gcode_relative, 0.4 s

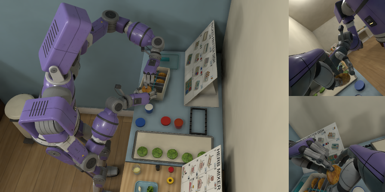R 380 158 160, 19 84 -50, 98 -21 2, 62, tips 15 8 124, 23 86 125, 6 85 125, -10 40 66. L 383 177 178, -11 -49 -86, 19 84 -50, 1, tips 15 -36 125, 16 -60 125, 7 -43 70, -10 -41 62. Base. Camera 512 -770 1395, -9 58 -81, 100 5 -8

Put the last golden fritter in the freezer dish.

T1 G91 G1 X-2.2 Y-26.3 Z4.7 A-0.4 B0.0 C0.0 S62.6
T2 G91 G1 X1.3 Y7.8 Z17.7 A0.5 B-0.1 C0.0 S0.0
